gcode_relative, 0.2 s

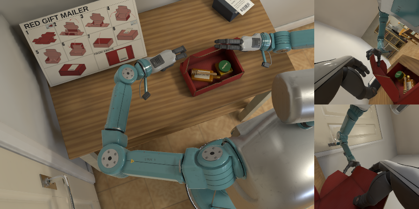R 456 -28 987, 55 73 -40, -14 55 82, 71, tips 17 5 125, 20 92 125, 4 89 125. L 475 143 982, 16 -61 -77, -2 78 -62, 45, tips 15 -17 124, 21 -76 126, 4 -77 125. Base. Camera 41 438 2139, 26 -13 -96, -42 -91 1

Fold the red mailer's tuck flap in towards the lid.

T1 G91 G1 X-9.1 Y2.5 Z-8.0 A-1.5 B-7.4 C2.3 S69.2
T1 M100 (thumb) -0.9 -0.4 0.1
T1 M100 (index) 0.3 -1.4 0.2
